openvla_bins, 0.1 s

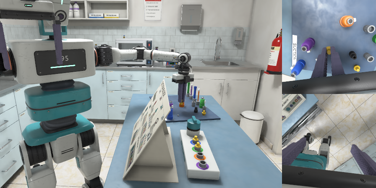R -310 -93 592, -1 95 30, -79 18 -59, 128. L 250 38 1253, -2 95 30, 90 -12 42, 11. Base. Camera 495, 1 -95 -30

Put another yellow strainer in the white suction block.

128 128 128 128 128 128 255 138 132 113 128 128 128 0 128 128 128
